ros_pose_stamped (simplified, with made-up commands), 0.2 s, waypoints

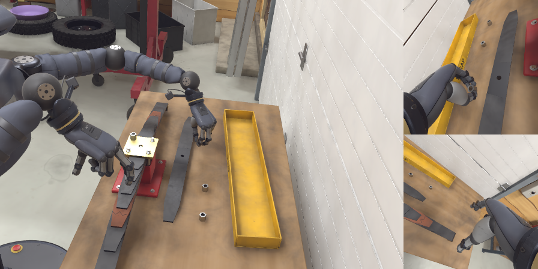R 491 -289 320, 0 0 -100, 100 0 0, 96, tips 15 -12 123, 23 106 124, 6 106 125, -10 40 66, -21 39 60. L 666 286 62, -1 0 -100, -68 73 1, 13, tips 15 -32 124, 23 -59 126, 6 -61 125, -10 -43 56, -22 -42 51. Base. Camera 731 -984 892, -4 85 -53, 99 10 8
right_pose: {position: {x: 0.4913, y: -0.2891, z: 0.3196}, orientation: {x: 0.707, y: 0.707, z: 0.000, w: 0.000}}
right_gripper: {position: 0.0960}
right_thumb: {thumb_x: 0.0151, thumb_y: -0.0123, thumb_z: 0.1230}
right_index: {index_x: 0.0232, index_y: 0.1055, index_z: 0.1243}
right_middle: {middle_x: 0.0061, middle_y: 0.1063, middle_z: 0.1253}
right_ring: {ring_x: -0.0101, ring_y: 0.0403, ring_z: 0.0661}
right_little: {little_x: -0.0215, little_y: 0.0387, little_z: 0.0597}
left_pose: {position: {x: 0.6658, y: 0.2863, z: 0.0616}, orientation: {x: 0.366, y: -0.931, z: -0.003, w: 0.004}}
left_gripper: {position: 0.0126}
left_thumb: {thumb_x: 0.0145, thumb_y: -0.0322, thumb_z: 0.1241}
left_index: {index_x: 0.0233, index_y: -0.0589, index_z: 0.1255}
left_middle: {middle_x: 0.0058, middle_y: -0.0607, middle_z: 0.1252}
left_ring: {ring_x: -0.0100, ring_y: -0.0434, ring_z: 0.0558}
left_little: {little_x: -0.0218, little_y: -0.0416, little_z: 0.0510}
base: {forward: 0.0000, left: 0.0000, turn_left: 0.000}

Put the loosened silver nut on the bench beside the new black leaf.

right_pose: {position: {x: 0.4916, y: -0.2894, z: 0.3199}, orientation: {x: 0.707, y: 0.707, z: 0.000, w: 0.000}}
right_thumb: {thumb_x: 0.0149, thumb_y: -0.0120, thumb_z: 0.1231}
right_index: {index_x: 0.0231, index_y: 0.1056, index_z: 0.1242}
right_middle: {middle_x: 0.0062, middle_y: 0.1063, middle_z: 0.1253}
right_ring: {ring_x: -0.0101, ring_y: 0.0404, ring_z: 0.0665}
right_little: {little_x: -0.0209, little_y: 0.0386, little_z: 0.0602}
left_pose: {position: {x: 0.6718, y: 0.2948, z: 0.0304}, orientation: {x: 0.271, y: -0.963, z: 0.000, w: 0.000}}
left_gripper: {position: 0.0000}
left_thumb: {thumb_x: 0.0145, thumb_y: -0.0399, thumb_z: 0.1221}
left_index: {index_x: 0.0229, index_y: -0.0572, index_z: 0.1241}
left_middle: {middle_x: 0.0057, middle_y: -0.0549, middle_z: 0.1226}
left_ring: {ring_x: -0.0102, ring_y: -0.0430, ring_z: 0.0557}
left_little: {little_x: -0.0211, little_y: -0.0408, little_z: 0.0519}
